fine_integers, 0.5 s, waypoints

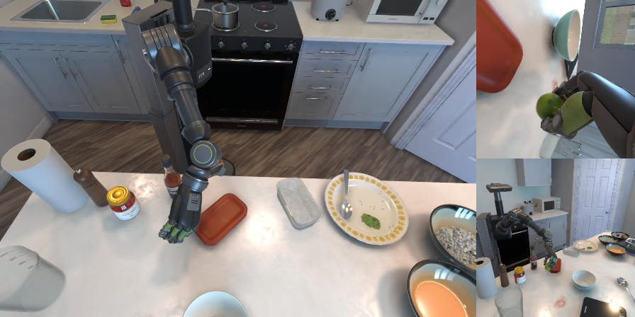R 411 -599 101, -55 -42 -72, 68 -73 -9, 40, tips 16 20 113, 25 78 114, 6 76 115, -11 70 111, -28 72 99. Camera 659 -740 688, -28 56 -78, 88 47 2
41072,-59851,10077,25385,10506,-10652,4047,1580,2047,11302,2459,7836,11390,615,7591,11483,-1136,7039,11122,-2808,7244,9915

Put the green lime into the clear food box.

49797,-51343,11167,24853,12135,-7689,2592,1737,3480,11013,2461,7237,11390,613,6954,11334,-1136,7029,11124,-2808,7144,9915
